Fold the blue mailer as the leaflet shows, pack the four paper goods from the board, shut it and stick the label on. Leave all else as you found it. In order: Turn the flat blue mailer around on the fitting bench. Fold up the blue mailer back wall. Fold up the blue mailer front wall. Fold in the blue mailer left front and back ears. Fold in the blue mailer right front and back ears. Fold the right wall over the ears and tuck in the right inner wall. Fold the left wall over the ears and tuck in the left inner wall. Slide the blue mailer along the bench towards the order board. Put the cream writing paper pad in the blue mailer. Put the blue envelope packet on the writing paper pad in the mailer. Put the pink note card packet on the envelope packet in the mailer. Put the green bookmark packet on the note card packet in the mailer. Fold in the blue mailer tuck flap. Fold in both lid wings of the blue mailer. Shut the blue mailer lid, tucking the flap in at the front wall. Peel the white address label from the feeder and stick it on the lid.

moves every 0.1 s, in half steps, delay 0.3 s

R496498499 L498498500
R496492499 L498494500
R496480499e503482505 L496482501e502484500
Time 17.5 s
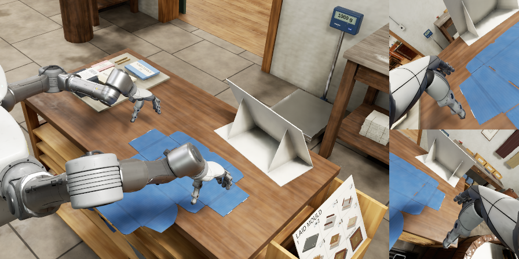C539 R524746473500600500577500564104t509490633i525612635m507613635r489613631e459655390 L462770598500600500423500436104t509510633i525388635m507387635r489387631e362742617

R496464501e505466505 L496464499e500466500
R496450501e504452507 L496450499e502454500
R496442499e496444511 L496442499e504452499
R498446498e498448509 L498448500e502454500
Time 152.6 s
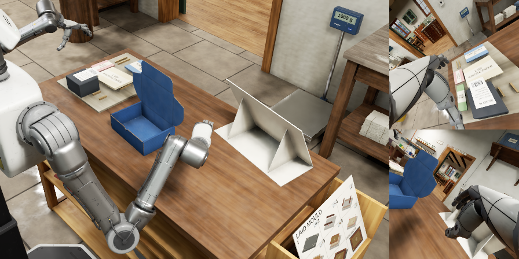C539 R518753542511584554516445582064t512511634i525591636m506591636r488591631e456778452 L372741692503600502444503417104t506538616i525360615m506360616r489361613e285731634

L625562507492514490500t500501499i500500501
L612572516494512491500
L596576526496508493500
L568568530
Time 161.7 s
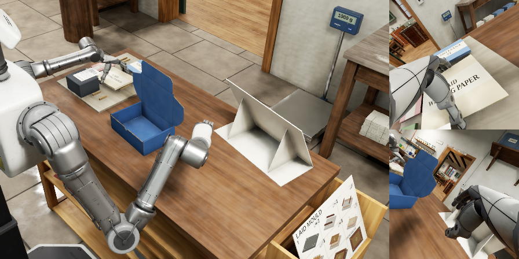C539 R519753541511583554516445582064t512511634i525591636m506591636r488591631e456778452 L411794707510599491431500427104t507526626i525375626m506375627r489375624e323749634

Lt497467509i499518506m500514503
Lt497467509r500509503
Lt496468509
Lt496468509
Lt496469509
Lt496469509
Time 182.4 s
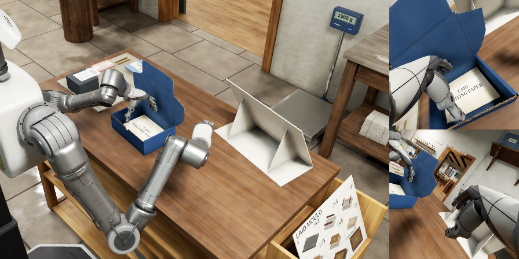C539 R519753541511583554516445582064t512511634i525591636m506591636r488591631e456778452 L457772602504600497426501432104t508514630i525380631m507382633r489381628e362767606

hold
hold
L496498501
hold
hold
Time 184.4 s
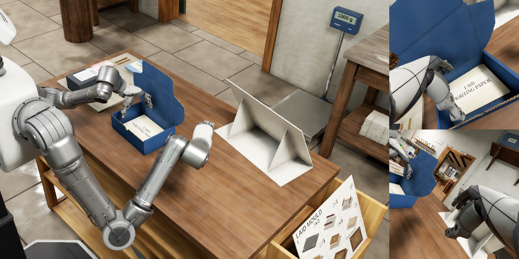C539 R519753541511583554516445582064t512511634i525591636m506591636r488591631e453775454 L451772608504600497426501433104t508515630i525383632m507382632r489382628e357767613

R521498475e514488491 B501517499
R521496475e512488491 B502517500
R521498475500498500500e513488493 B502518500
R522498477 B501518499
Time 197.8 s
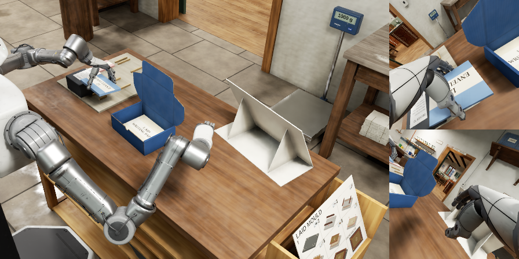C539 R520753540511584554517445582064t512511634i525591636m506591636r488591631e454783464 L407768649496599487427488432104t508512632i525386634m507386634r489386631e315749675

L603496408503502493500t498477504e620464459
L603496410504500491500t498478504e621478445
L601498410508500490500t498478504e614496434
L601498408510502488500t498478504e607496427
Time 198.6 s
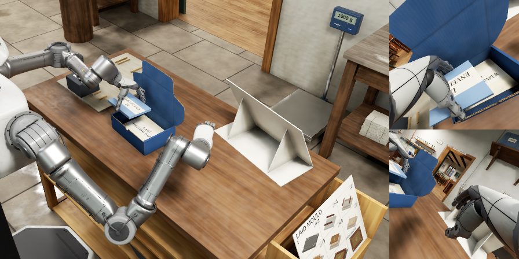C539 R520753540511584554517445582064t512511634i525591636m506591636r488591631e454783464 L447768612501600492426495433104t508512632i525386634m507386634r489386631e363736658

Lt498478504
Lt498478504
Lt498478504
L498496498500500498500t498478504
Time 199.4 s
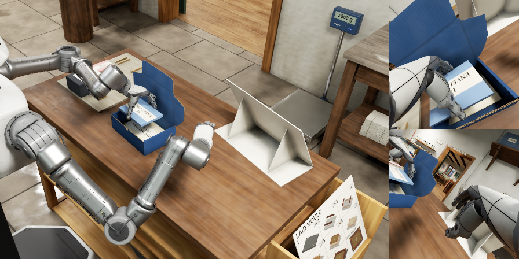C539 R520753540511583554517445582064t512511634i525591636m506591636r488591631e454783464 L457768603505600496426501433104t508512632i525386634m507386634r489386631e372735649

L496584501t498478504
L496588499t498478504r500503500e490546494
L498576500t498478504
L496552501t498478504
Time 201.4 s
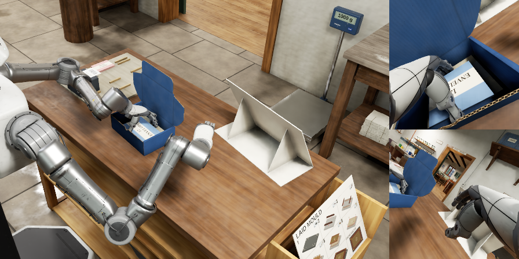C539 R520753540511583554517445582064t512511634i525591636m506591636r488591631e454783464 L458794603506600496426501433104t508516629i525383632m507382632r489382629e369750648

L496470499
L496440499
L492406500e514446507
L482388504500496500500t500497501i499500500m499500501r500502501e511436512
L454410533500482500500t501493503i499503502m499504503r500505503e486454528
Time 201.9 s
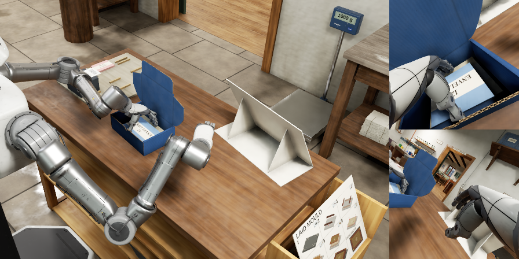C539 R520753540511584554517445582064t512511634i525591636m506591636r488591631e454783464 L457790603506600495426501433104t508517630i525383632m507382632r489382629e369749648

L427448567500470502500t501489504i500507504m500507504r500508503e460444550
L408476592500462502500t502489503i500510503m500510502r500505501e439414567
L401484598500460502500t500497501i500504501m500505500r500505500e429392567
Re500498500 L399488598500458502500i500503500m500505500r500505500e421384558
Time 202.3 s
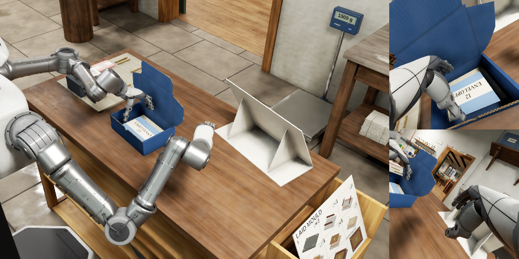C539 R520753540511583554517445582064t512511634i525591636m506591636r488591631e455783464 L452772607507600496432502427104t508513632i525385633m506384634r489385631e369739651

L399490598500456502500i500502500e417402549
L397492599498456502500e411424542
L397496599499458504500t500498500e410450536
L399498600501458504500e411474532
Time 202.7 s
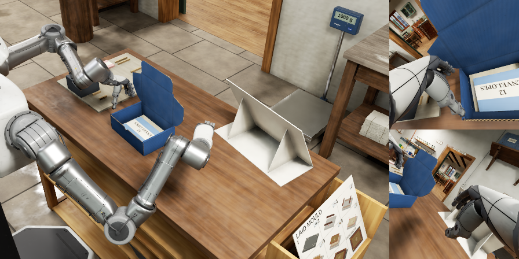C539 R520753540511583554517445582064t512511634i525591636m506591636r488591631e454783464 L432769627508600498455502411099t509507634i525393635m507393635r489393631e354719665

L407502600500458502500t500491502i500504501m500503500e415468523
L419500608500458502500t500498500i500500499m500501500e418466518
L431502616500458502500t500496500i500502500m500501500e425480514
L447504622500460502500t500504499i500498500m500499500e441498511
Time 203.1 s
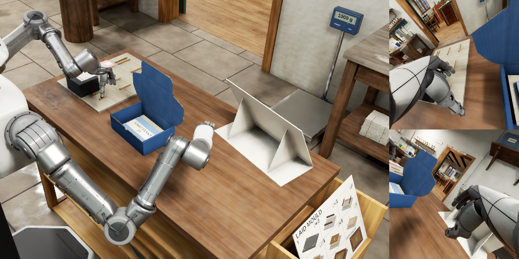C539 R520753540511583554517445582064t512511634i525591636m506591636r488591631e454783464 L413768647508600500483501401095t509505634i525394636m507394635r489394631e335708674

L461504627500462502500t500502499e455506508
L470506634502462502500m500499500e472506504
L474506635502462502500
L477504636502462500500
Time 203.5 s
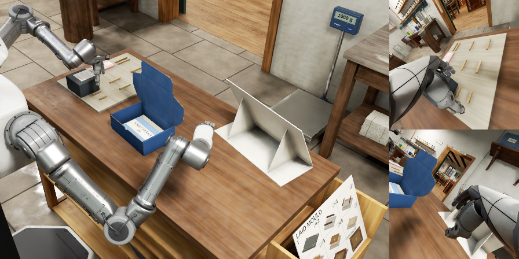C539 R520753540511583554517445582064t512511634i525591636m506591636r488591631e454783464 L400769671507600501512501401092t510503634i525395636m507395635r489394631e319704677

L475506637502462500500
L474506635502462500500
L475506637504462499500e531516499
L477506636504462499500e542516497
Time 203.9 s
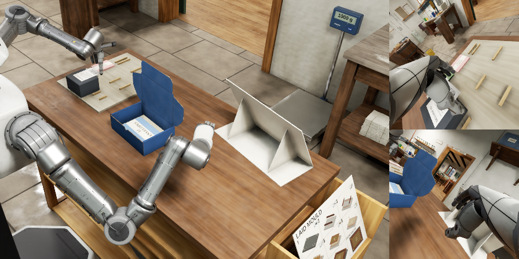C539 R520753540511583554517445582064t512511634i525591636m506591636r488591631e455783464 L396770699506600503538500408093t510504633i525394636m507395635r489394631e314705678

L478506632504464499500e554522494
L481504607504470501500
L484502577504478501500
L491502541
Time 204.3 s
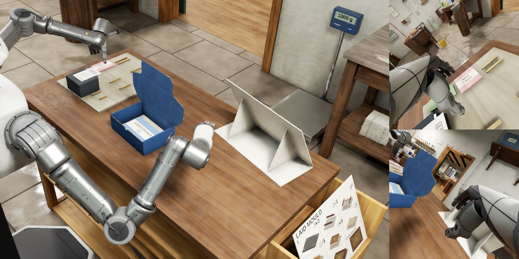C539 R520753540511584554517445582064t512511634i525591636m506591636r488591631e454783464 L391772727505600504562500421093t510504633i525394636m507395635r489394631e318708678

L495500515504496499500
hold
hold
hold
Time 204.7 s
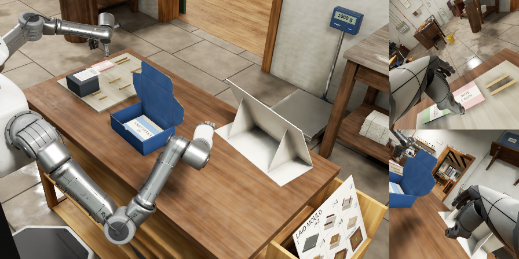C539 R520753540511584554517445582064t512511634i525591636m506591636r488591631e454783464 L389772741504600505571501430093t510504633i525394636m507395635r489394631e327712676

hold
hold
L498500500
hold
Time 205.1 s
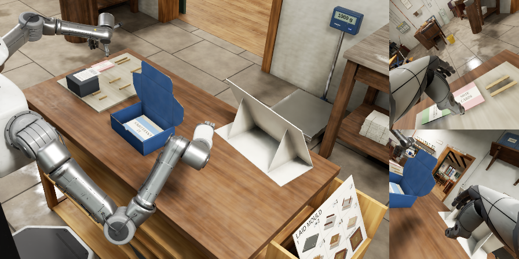C539 R520753540511584554517445582064t512511634i525591636m506591636r488591631e454783464 L389772741504600506572502430093t510504633i525394636m507395635r489394631e327712676

hold
hold
L498528500
L498560500
L498586502500502500500
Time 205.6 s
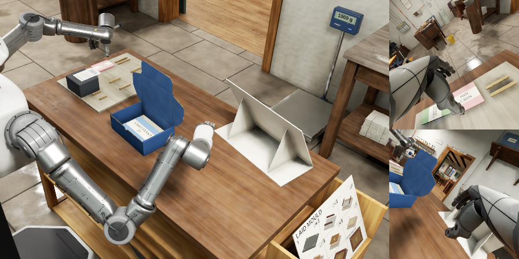C539 R520753540511584554517445582064t512511634i525591636m506591636r488591631e454783464 L390773742504600506572502430093t510504633i525394636m507395635r489394631e328712676

L498592502e518550496
L496574501
L498542498
L498516498
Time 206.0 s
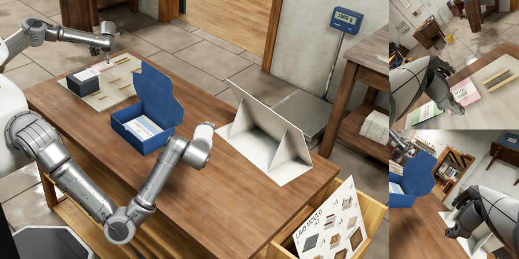C539 R520753540511584554517445582064t512511634i525591636m506591636r488591631e454783464 L390786742503600506571502430093t510504633i525394636m507395635r489394631e329719676

hold
hold
Lt500497501m500502500r500502500
Lt501493501i500504500m500505500r500505500
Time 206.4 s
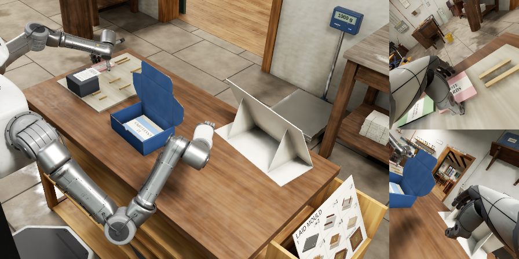C539 R520753540511583554517445582064t512511634i525591636m506591636r488591631e455783464 L390794742504600506571502430093t510504633i525394636m507395635r489394631e330724676

Lt502490500i500507499m500508500r500508500
Lt502489500i500509499m500510500r500510500
Lt502488500i500509500m500511500r500510500
Lt502488500i500510500m500510500r500510500
Li500506500m500501500r500505500
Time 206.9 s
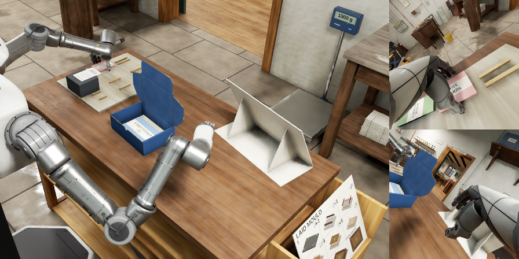C539 R520753540511583554517445582064t512511634i525591636m506591636r488591631e455783464 L390794742504600506571501430085t510500634i525399636m507400635r489399631e330724676

Lt500495501i500501500m500501500r499500500
Lt501487500i500504500m500503499r500501500
Lt501479499i499509500m500505499r500502500
Lt501477499i499511500m500506499r500503500
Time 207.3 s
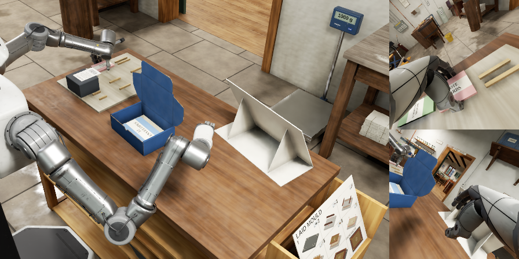C539 R520753540511583554517445582064t512511634i525591636m506591636r488591631e455783464 L390794742504600506571501430071t511495634i525408635m507407636r489408631e330724676

Lt501477498i499512499m500508499
Lt501477498
Lt501477498
Lt501477498
Lt501477499
Lt501477499
Lt501477498
Lt501477498
L496500499t501477498
L496490499t501477498
L496474499t501477498
L498442500t500478498
L498414498t500478498
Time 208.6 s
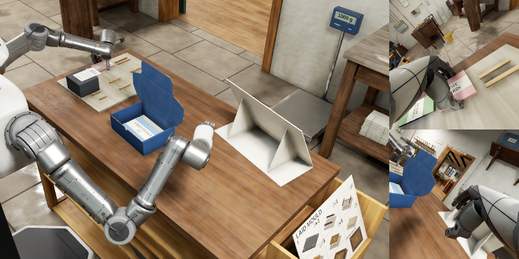C539 R520753540511583554517445582064t512511634i525591636m506591636r488591631e455783464 L390794742504600506571501430069t511493634i525408635m507408635r489408631e330724676

L500394490500502500500t500478498e494444499
L500394473500506500500t500478498e486440501
L506426435498518500500t500478498e466448503
L512466397498528500500t500478498e454468506
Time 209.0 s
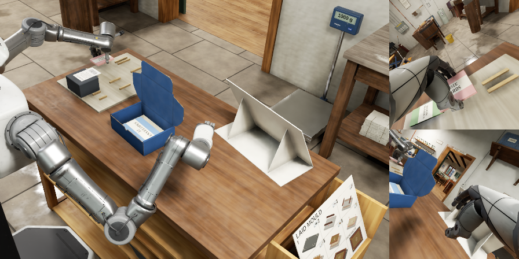C539 R520753540511584554517445582064t512511634i525591636m506591636r488591631e455783464 L390781742504600506571502430069t511493634i524408635m507408635r489408631e328719676

L515492374498534500500t500478498e456482506
L516500367498536500500t500478498e466488503
L517502365498536500500t500478498e478488501
L519500363498538500500t500478498e490492500
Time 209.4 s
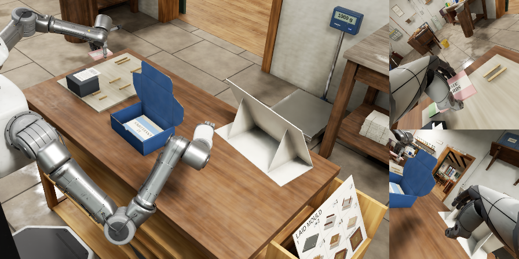C539 R520753540511583554517445582064t512511634i525591636m506591636r488591631e454783464 L392768727505600506560502420069t511493634i524408635m507408635r489408631e320708677

L518500361496538501500t500478498e498490498
L517500363496538501500t500478498
L517500365496536501500t500478498
L521500364496536501500t500478498
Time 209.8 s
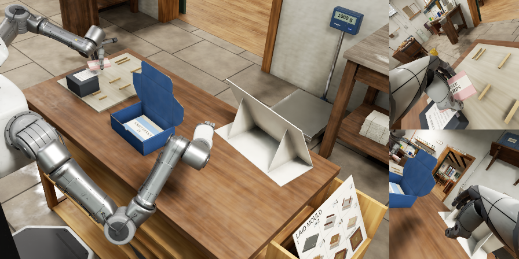C539 R520753540511583554517445582064t512511634i525591636m506591636r488591631e454783464 L396768699506600506537503407069t511493634i524408635m507408635r489408631e314705678

L528502367496538501500t499478498e546500494
L538502373496540501500t499478498e561498489
L551500380498540500500t499478498r501504500e573500486
L565500387498540500500t499478498e586506479
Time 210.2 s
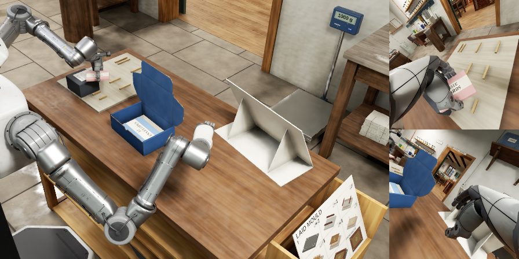C539 R520753540511583554517445582064t512511634i525591636m506591636r488591631e455783464 L399768675507600504515503401069t511493634i524408635m507408635r489408631e317704677

L579500394498540500500t499478498e591506474
L589500401498542498500t499478498e591506468
L595498403498542498500t499477498e590506464
L596498405498542498500t499477498e589508458
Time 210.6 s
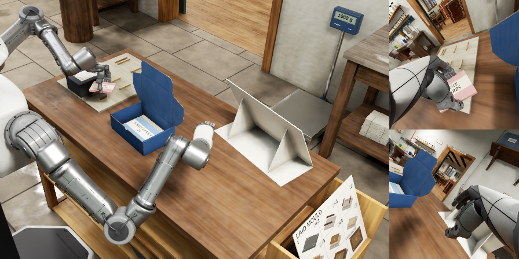C539 R520753540511584554517445582064t512511634i525591636m506591636r488591631e454783464 L412769647507600501484502401069t511493634i525408635m507408635r489408631e331704674

L596498405498542498500t499478498e584508455
L596498405500542498500t499478498e581510451
L596496405500542498500t499478498e580510445
L592496408499542496500t499477498e570510448
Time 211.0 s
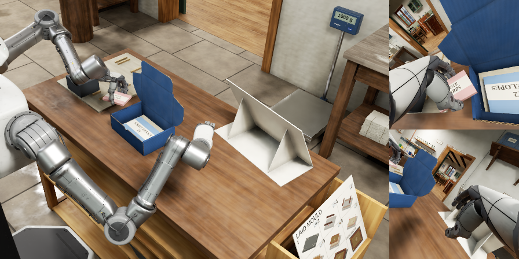C539 R520753540511584554517445582064t512511634i525591636m506591636r488591631e454783464 L432769627506600499456502410069t511493634i525408635m507408635r489408631e350704666

L577498424497534497500t499477498e556510455
L555498445497524497500t499478498
L528498471499514496500t499478498
Lt499478498
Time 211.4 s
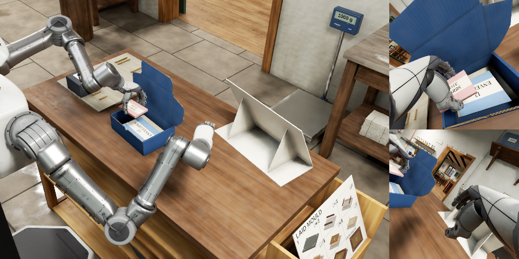C539 R520753540511584554517445582064t512511634i525591636m506591636r488591631e454783464 L451768608505600497432501427069t511493634i525408635m507408635r490408631e366705655

L498498500500500498500t499477498
Lt499477498
Lt499478498
Lt499478498
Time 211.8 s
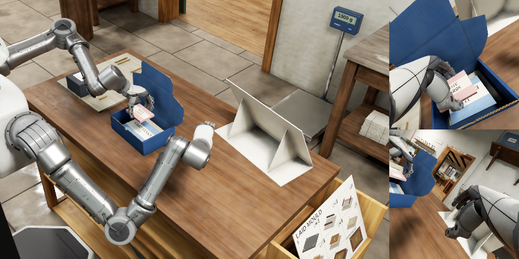C539 R520753540511584554517445582064t512511634i525591636m506591636r488591631e454783464 L457768602506600496426502433069t511493634i525408635m507408635r490408631e371706651

Lt499478498
L496496501t499477498r500503500
Lt499477498
Lt499478498
Lt499478498
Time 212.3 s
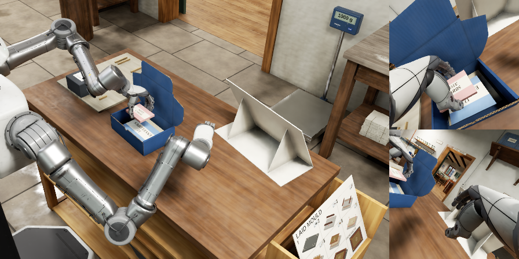C539 R520753540511583554517445582064t512511634i525591636m506591636r488591631e454783464 L457768602506600496426502433069t511493634i525408635m507408635r490408631e372706651

Lt499478498i500512499
Lt499478498
L496508501t499478498
L496524501t499477499i499511500
L496548501t499477499
L498568500t499477498
L498576500t499478498e508550498
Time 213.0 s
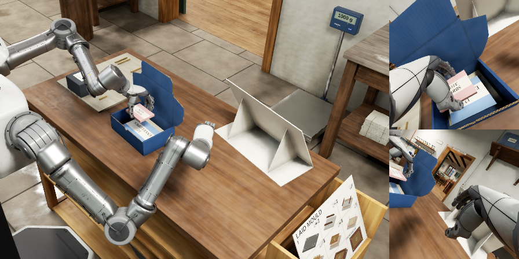C539 R520753540511583554517445582064t512511634i525591636m506591636r488591631e454783464 L457769602506600496426502433069t511493634i525409635m507408635r489408632e371707651

L498572500t499478498e507546496
L498554498t499478498e507536494
L498536498t499478498e505526495
L498514500t499489500i500506500m500503500r500502500
